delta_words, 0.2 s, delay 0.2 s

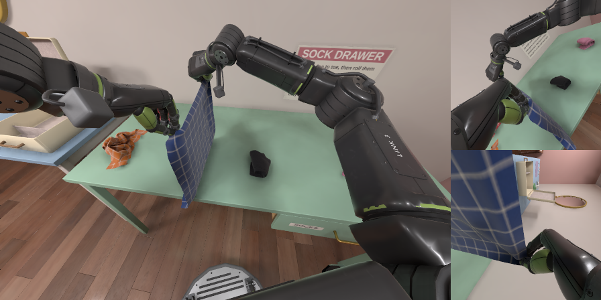R -75 215 588, 11 63 77, -99 0 14, 0, tips 14 42 125, 22 49 125, 7 49 126, -12 47 121, -27 49 109. L -121 210 262, 12 97 19, -53 23 -81, 0, tips 13 -50 120, 17 -57 126, 4 -55 125, -12 -49 122, -27 -51 109. Base. Head -12 45. Camera 730, 0 71 71, 100 0 0

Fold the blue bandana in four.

R right 32 down 31 near 4 tipnear 3t506535482i497482491m498489495r500500500l499501500 L right 32 down 30 near 4 tipaway 0t506479488i503521491m501509496r500500500l500500500 B500500500
